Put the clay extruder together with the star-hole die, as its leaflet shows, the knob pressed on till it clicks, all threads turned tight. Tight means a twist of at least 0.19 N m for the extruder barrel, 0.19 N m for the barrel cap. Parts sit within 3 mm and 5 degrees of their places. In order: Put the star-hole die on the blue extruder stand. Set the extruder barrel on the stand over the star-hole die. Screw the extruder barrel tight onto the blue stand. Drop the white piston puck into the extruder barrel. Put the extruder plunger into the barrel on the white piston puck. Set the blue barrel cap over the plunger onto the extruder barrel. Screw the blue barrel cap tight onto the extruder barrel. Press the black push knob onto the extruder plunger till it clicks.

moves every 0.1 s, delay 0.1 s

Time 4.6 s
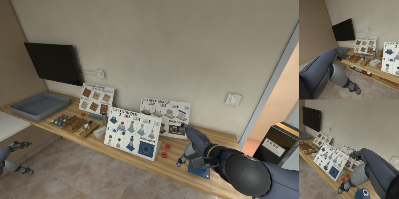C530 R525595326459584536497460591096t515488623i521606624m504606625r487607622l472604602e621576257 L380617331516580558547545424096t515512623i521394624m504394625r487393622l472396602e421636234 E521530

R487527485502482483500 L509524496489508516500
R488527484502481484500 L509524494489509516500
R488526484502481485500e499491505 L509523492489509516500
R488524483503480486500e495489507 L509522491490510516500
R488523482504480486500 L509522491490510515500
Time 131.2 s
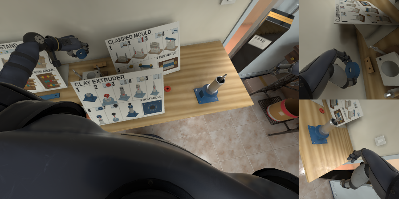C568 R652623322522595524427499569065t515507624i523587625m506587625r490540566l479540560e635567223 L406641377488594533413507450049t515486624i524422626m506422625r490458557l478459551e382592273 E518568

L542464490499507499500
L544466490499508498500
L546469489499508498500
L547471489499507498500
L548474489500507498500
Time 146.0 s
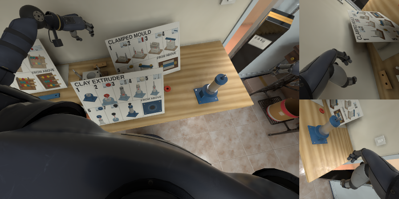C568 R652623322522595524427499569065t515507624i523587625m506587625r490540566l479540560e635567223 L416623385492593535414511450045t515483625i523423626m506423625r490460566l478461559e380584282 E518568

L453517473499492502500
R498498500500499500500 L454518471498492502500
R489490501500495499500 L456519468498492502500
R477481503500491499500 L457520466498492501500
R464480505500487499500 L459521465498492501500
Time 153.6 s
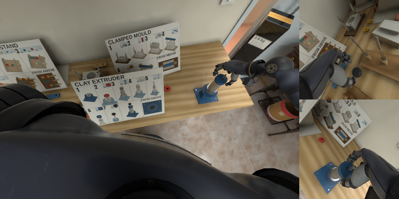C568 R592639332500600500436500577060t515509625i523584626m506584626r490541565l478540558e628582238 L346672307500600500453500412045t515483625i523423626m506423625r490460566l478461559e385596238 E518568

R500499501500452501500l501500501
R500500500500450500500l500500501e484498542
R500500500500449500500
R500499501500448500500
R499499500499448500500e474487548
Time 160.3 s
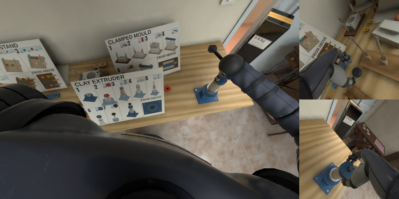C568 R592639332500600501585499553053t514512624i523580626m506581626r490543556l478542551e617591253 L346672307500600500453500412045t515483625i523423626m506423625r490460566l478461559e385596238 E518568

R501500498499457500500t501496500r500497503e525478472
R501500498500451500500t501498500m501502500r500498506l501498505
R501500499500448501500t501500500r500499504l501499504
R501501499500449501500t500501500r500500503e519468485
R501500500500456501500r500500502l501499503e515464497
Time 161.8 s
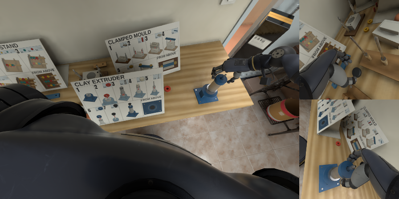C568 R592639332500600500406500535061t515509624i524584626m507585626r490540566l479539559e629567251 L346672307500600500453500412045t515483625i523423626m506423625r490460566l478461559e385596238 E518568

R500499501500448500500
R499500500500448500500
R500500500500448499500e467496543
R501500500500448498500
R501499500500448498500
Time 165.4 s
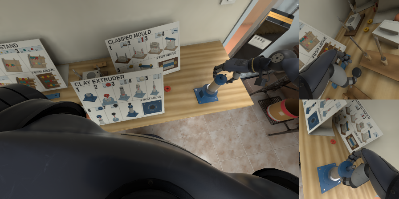C568 R592639332501600500427500568049t515515624i524579625m506578625r490542556l478541551e632564247 L346672307500600500453500412045t515483625i523423626m506423625r490460566l478461559e385596238 E518568

R499501500500530500500
R499501500500529500500e503497492
R499501500500529501500
R499501501500529501500
R499501501500531500500
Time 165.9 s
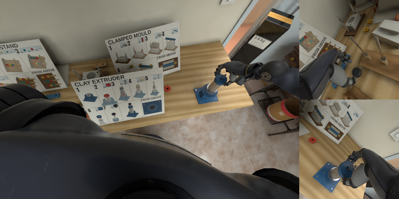C568 R592639332500600500468500595049t514515624i524578625m506578626r490542556l478541551e633561243 L346672307500600500453500412045t515483625i523423626m506423625r490460566l478461559e385596238 E518568

R499501501500535499500
R499501501500538499500
R499501501500544500500
R500501502500549500500
R500501502500551499500e480522531
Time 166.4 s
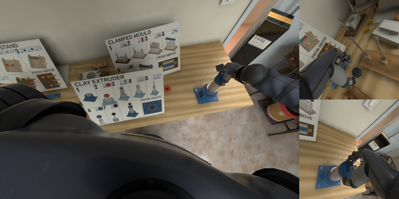C568 R592639332499600500539500592049t513515624i524578625m506578626r490542556l478541551e631570245 L346672307500600500453500412045t515483625i523423626m506423625r490460566l478461559e385596238 E518568

R499500502500550499500
R499500502499543499500
R500501501499533499500
R500500501499519499500t506522496r500501500e488506515
hold
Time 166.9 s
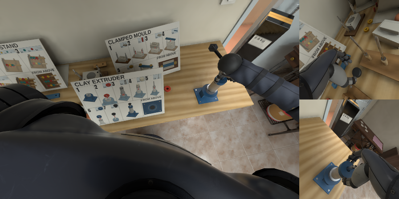C568 R592639332500600501592500540049t513515624i523578625m506578626r490542556l478541551e620580258 L346672307500600500453500412045t515483625i523423626m506423625r490460566l478461559e385596238 E518568

hold
R500500500500500500500
hold
hold
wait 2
R500500502499499500500t502512499i499495500m500494499
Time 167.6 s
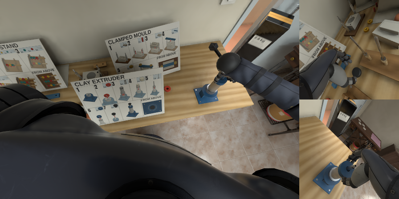C568 R592639332500600501593499538049t514515624i524579625m506578626r490543556l478541551e620580260 L346672307500600500453500412045t515483625i523423626m506423625r490460566l478461559e385596238 E518568

R500500502499498500500t500501500i500499500m500499500
R499500502499493500500t500499500i500501500m500501500
R499501502499485500500t500498500i500503500m500503500
R500501501499474500500t501497500i500504500m500504500
R501500500500465499500t501495500i500505500m500505500r500499502l500499501e519485477
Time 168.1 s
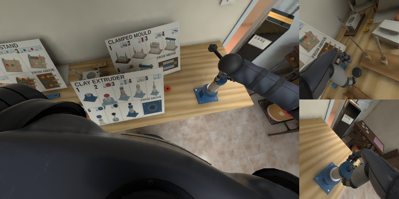C568 R592639332500600501587500549053t514513624i523580626m505581626r490543556l478541551e621579258 L346672307500600500453500412045t515483625i523423626m506423625r490460566l478461559e385596238 E518568

R501500499500457500500i500503500m501503500
R501500498499451500500t500498500r500498506l501498505
R502500498500448500500m501500499r500499504l501499504e517478473
R501500500500449501500t500501500e514472483
R501500500500458501500r500500502l500500502
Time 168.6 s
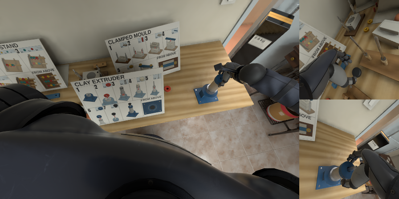C568 R591639332500600500523500597061t515508624i523585626m506585626r490541561l479539555e631570244 L346672307500600500453500412045t515483625i523423626m506423625r490460566l478461559e385596238 E518568

R502499501501468500500r500500502
R502500501500472500500r500500502l500500502
R501500500500473501500r500500502
R501499500500473501500r500500502l500500502
R501500501500473500500
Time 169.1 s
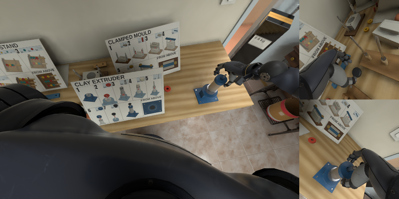C568 R592639332500600500459500591061t515509624i523585626m506585625r490541564l478539558e634561243 L346672307500600500453500412045t515483625i523423626m506423625r490460566l478461559e385596238 E518568

R500500501500472500500l501500501e496502511
R500500500500469500500r500499501
R500499500500463500500
R499500499500457501500
R499500500500452501500e481509535
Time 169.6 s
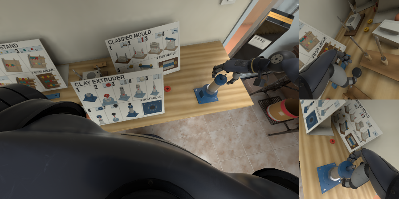C568 R592639332500600500411500546061t515509624i523585626m506585625r490540566l479539559e629565253 L346672307500600500453500412045t515483625i523423626m506423625r490460566l478461559e385596238 E518568

R500500501500450500500
R500500501500449499500
R500500500500448499500e468500544
R500500500500448499500
R500499500500448499500
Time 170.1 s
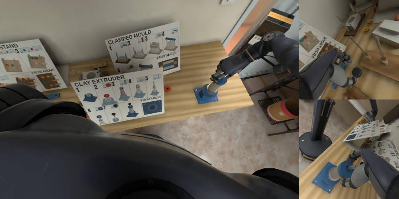C568 R592639332499600500407499463061t515509624i523585626m506585625r490540566l479539559e618567271 L346672307500600500453500412045t515483625i523423626m506423625r490460566l478461559e385596238 E518568

R501500500499448499500e467495531
R501500500499450498500
R501499501500457498500
R501500500500467498500
R502500500500482499500
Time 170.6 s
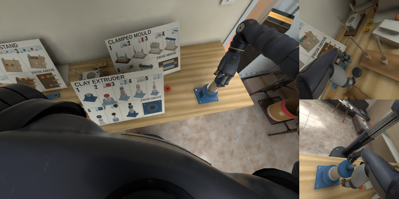C568 R592639332499600500473499404061t515509624i523585626m506585625r490540566l479539559e603565285 L346672307500600500453500412045t515483625i523423626m506423625r490460566l478461559e385596238 E518568

R502500499500494499500
R501500500
hold
Rt500505500i500496500m500495500
hold
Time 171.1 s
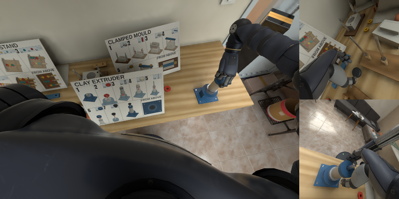C568 R592639332500600500490500401061t515509624i523585626m506585625r490540566l479539559e602564286 L346672307500600500453500412045t515483625i523423626m506423625r490460566l478461559e385596238 E518568

Rt500505500m500495500
Rt500504500i500501500m500501500
Rt500504500m500501500
Rt500503500i500498500m500498500
Rt501510499i500493499m500493499r500501498l500500498
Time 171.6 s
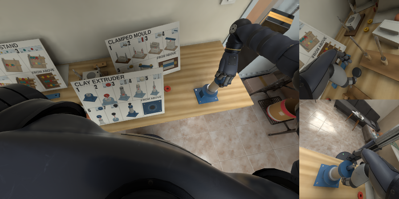C568 R592639332500600500489500401053t515514624i523583626m506582625r490540566l479539559e602564286 L346672307500600500453500412045t515483625i523423626m506423625r490460566l478461559e385596238 E518568

Rt501517497i500489499m500489498r500500497
R500500499500502500500t502519497l501500497
R501500500500511500500t502520496i499489499m500489498r500500497
R501501500500521500500r500500497l501501498e504501497
R501501500500531500500t502520496l500500498
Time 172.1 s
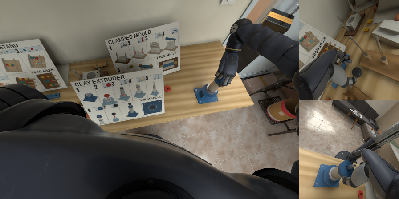C568 R592639332500600500482500402049t515516624i524580625m507580625r490540563l479539556e602565286 L346672307500600500453500412045t515483625i523423626m506423625r490460566l478461559e385596238 E518568

R501501500500539500500r500500497l500500498
R500501500501545500500
R500501499501549500500m499489498r500501497l500501498e531502472
R500501499500550501500
R500501499500550501500
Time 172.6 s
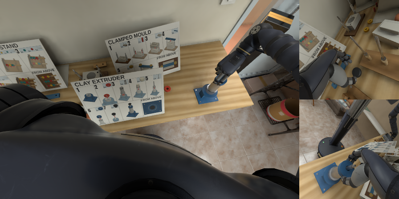C568 R592639332501600500419500441049t515516624i524580625m507580625r490540559l479540554e612567277 L346672307500600500453500412045t515483625i523423626m506423625r490460566l478461559e385596238 E518568

R500501500501551500500m500490498r500501498l500501498e533498457
R499501500501551500500
R499501500501551501500
R499501500501549501500r499501499e520489464
R499501500500541500500
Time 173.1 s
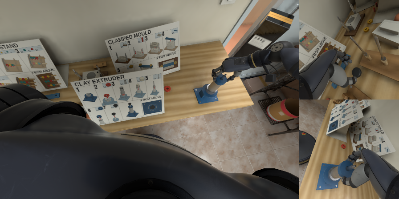C568 R592639332500600500406500533049t515515624i524579625m506579625r490541556l478542551e628565255 L346672307500600500453500412045t515483625i523423626m506423625r490460566l478461559e385596238 E518568

R499501500500533500500e509483486
R499501501500530500500
R499501501500528500500
R499501500501526500500e503495493
R498501500500526500500e502509490
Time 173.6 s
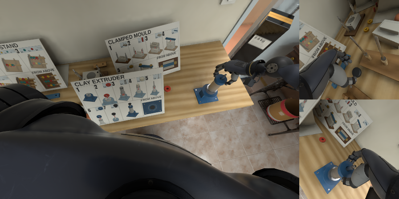C568 R592639332500600500445500584049t514515624i524579625m506578625r490542556l478542551e633556247 L346672307500600500453500412045t515483625i523423626m506423625r490460566l478461559e385596238 E518568

R498501501500526500500e500519490
R499501501500530499500e498526490
R499501501500536499500t505521497i499492499r500501500
R499501501500542499500
R499501502500547499500
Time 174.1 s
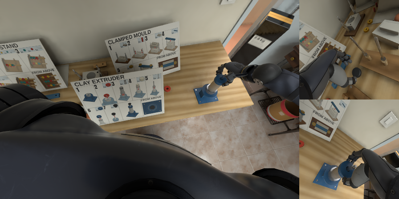C568 R592639332500600500506500600049t513515624i524579625m506579625r490542556l478542551e632568243 L346672307500600500453500412045t515483625i523423626m506423625r490460566l478461559e385596238 E518568

R499501502500550500500t505523496e484522525
R499501502500551499500t505522496
R499501502500549499500
R499501502499542499500e477517530
R499501502499531499500
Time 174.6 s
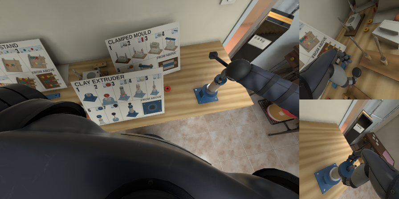C568 R592639332499600501578500563049t514515624i523579625m506578625r490543556l478542551e624578254 L346672307500600500453500412045t515483625i523423626m506423625r490460566l478461559e385596238 E518568

R499501502499517499500
hold
hold
R500500501500500500500
hold
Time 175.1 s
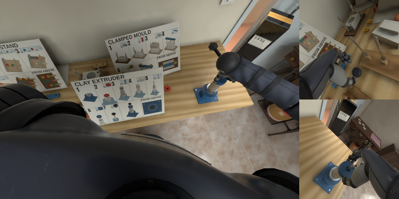C568 R592639332500600501593500537049t513515624i523579625m506579625r490543556l478542551e619581260 L346672307500600500453500412045t515483625i523423626m506423625r490460566l478461559e385596238 E518568

hold
hold
R500501502499499500500t504517497i499493499m500493498
R500501502499497499500t501506500i500498500m500498500
R500501502499492499500t500499500i500501500m500501500
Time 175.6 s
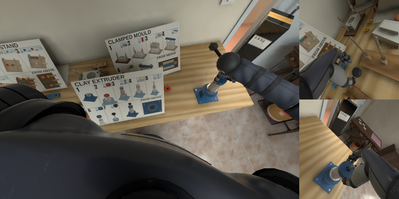C568 R592639332500600501592500538049t514515624i523579625m506579625r490543556l478542551e619581260 L346672307500600500453500412045t515483625i523423626m506423625r490460566l478461559e385596238 E518568

R500501502500485500500t500498500i500502500m500502500
R500501501500474500500t500497500i500503500m500503500
R501501500499465499500t500496500i500504500m500504500e518486478
R501499499500457500500t501495500m500504500r500499502l500499504
R501499499500451500500t501497500m500502500r500498506l500499503e521478470
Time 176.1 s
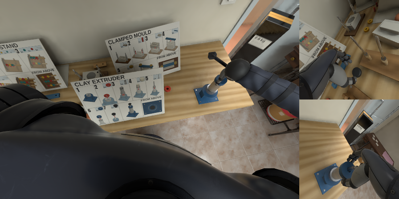C568 R592640332500600500566500575058t514510624i523583625m506583625r490543556l478542551e625577253 L346672307500600500453500412045t515483625i523423626m506423625r490460566l478461559e385596238 E518568

R501500499500448500500t501499500r500499504l501498506
R501500500500449500500i501500500r500499503l500499503e513474484
R501499500500458500500r500500502l500500503
R502499501501468501500t500501500l500500502
R502500501500472501500r500500502
